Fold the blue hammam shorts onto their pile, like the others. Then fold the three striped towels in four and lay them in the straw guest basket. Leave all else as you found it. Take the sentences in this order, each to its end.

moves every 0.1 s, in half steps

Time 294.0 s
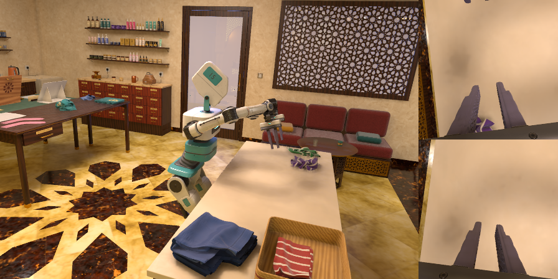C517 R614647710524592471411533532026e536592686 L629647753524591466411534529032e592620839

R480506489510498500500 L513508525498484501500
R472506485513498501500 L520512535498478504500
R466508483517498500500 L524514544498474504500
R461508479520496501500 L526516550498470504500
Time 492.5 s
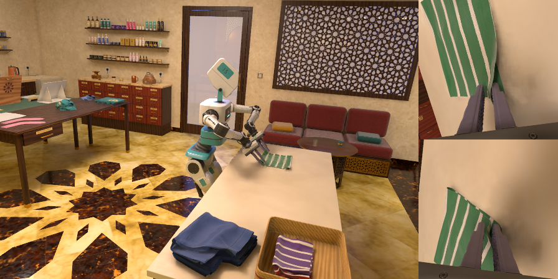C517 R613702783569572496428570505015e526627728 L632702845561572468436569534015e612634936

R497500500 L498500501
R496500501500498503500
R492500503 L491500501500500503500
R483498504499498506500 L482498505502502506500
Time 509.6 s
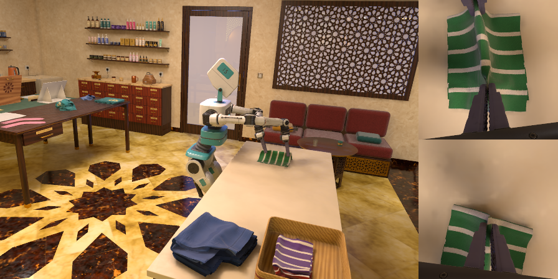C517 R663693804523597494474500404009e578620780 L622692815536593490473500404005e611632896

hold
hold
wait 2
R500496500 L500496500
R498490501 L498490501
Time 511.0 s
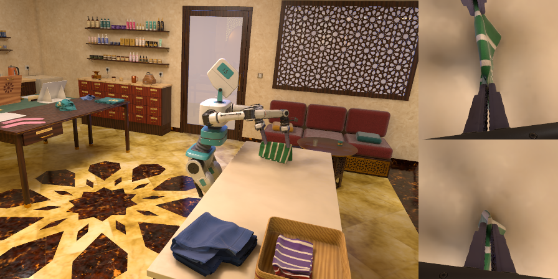C517 R661675804524597491464500407009e576609779 L621675819537592486464500407005e612624901

R488460496500518497500 L498464521500518497500
R486464498500522497500 L500468524499520496500
R485468496499524496500 L500472527499524496500e506486547
R482470495499524496500 L501476529500526497500e505486548
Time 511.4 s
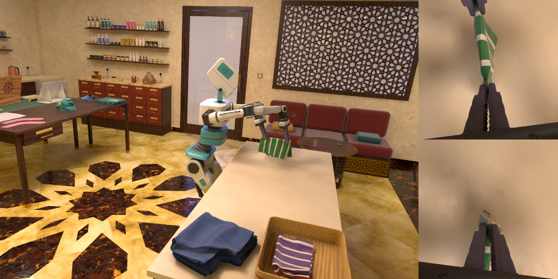C517 R658666803525596486448501415009e575604778 L621668825536591479448501415005e614621909

R481472494499526496500 L502478528499528496500
R479474495501528494500 L504480529501528494500
R476474497501530494500 L505482531501528494500
R474476498501530494500 L507484531501530494500
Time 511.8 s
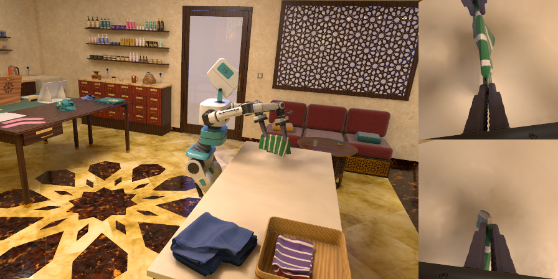C517 R653660802526595481431504428009e572599776 L622663832535589472431504428005e614620921

R476478497502530496500 L509484530504530495500
R474480498502530496500 L508484529504530495500
R473482500501528494500 L508484526503530493500
R474484501501528494500 L508486526501528494500
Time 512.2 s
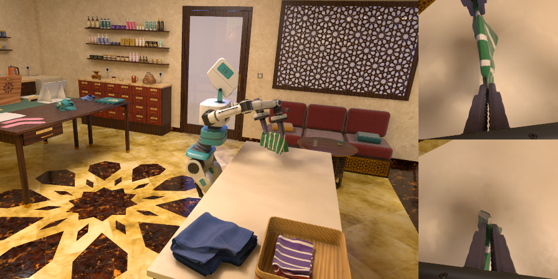C517 R647656802525594476417508445009e569595774 L624660838532588466417509445005e613621931

R474484501502528496500 L510486525502528496500
R475484503504526495500 L511484522504528495500
R473484504504526495500 L511484522504526495500
R472486505504526495500 L511484522504526495500
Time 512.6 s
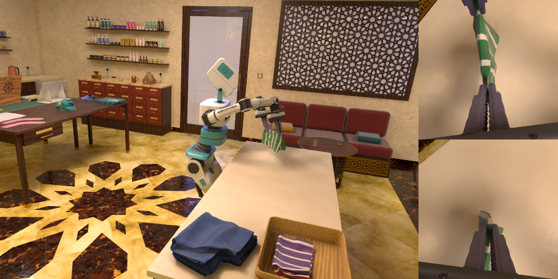C517 R642653803524593474408513463009e567591773 L626656843528588461408513463005e612621939

R475486506502526496500 L511486519504526495500
R475486506502526496500 L513486518503526493500
R471490508504526495500 L513484518503526493500
R473490510504526495500 L512484516504526495500
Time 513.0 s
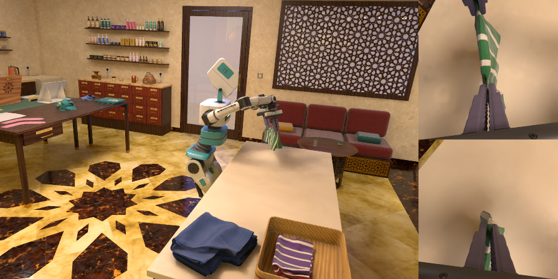C517 R637650804523593471404517480009e565588773 L629653846524588458404517480005e610622944

R473490510505526497500 L512486514505526494500
R474490511505526497500 L512486514505526494500
R474492511505526494500e488482504 L512486514504526495500
R474494511504526495500 L512486514504526495500e496490508
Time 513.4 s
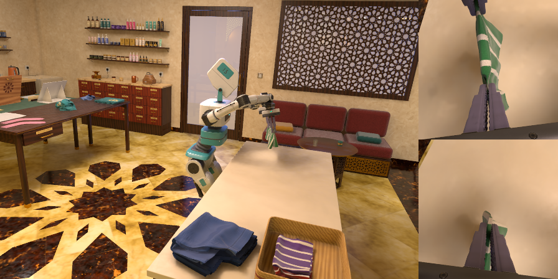C517 R631648806520593470402521500009e564585774 L631650849519588457402521500005e609621947

R475496513505524497500 L511486512505524494500
R476496512505522497500 L511488509505522494500
R480498509505518497500 L510492507505520497500
R484498509503516498500 L506494505503516498500
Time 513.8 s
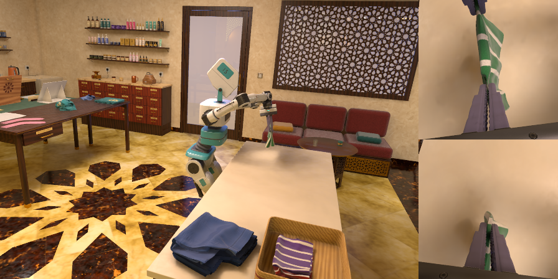C517 R626648809518594470405524517009e562583774 L634648852515589457405525517005e609620947

R487498509503512498500 L505494504503512498500
R490498507502510499500 L505496504503510498500
R493500505502506499500 L504496502502508499500
R497500502500504500500
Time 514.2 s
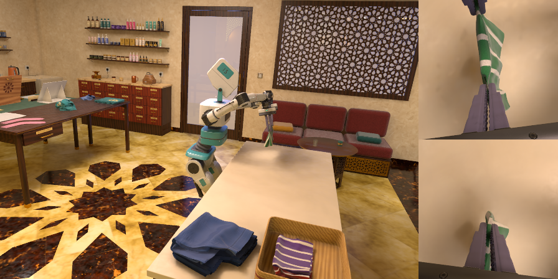C517 R623647811518594470407525525009e562582774 L635647852513590458407525525005e609619946

R498500501 L501500502500502500500
R500500500500500500500
L500500500
R500500500
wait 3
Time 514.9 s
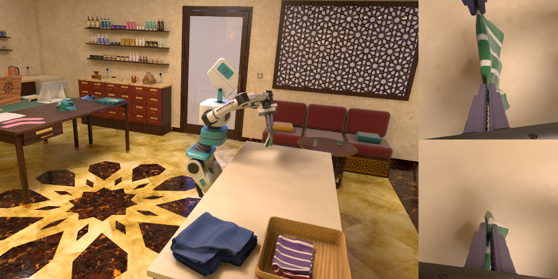C517 R623647811517594470407525526009e562582774 L635647852513590458407525526005e609619946

hold
B500500497
B500500491
B499500484
B498500477
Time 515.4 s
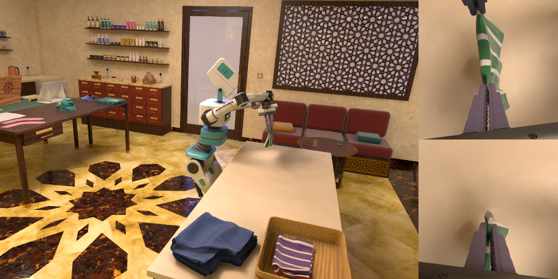C517 R622647808516594470407525528009e559582773 L634647849512590457407525528005e611619944

R499500498 B498500471
L499500498 B498500465
L500500497 B498500459
B498500453
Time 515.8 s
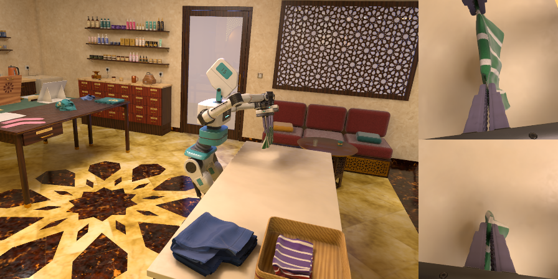C517 R616647798514594468410525536008e549582769 L632647838508590456410525536005e618619933

B498500447
R499500498 B497500442
B496500438
L499500498499502498500 B496500434
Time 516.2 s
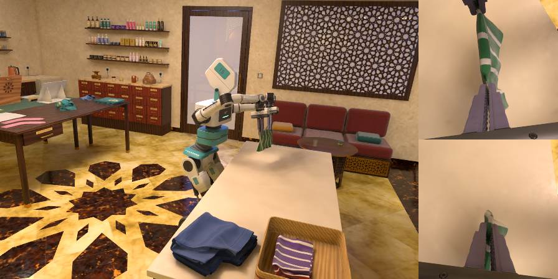C517 R602647782508594467417525550008e530582763 L625647819501590456417525550005e627619913

B497501430
L500500500 B497501426
B496500423
B495500420
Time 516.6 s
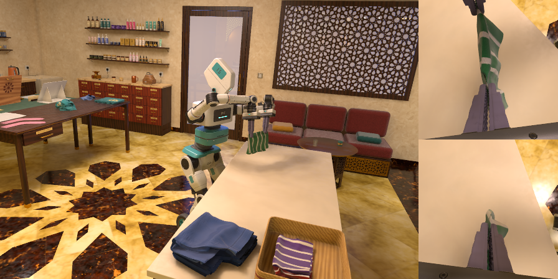C517 R581647764501594466430525567004e506582762 L611647795491589456431526567005e633620886

B496500419
B496500417
R500500500 B496501416
B495501416
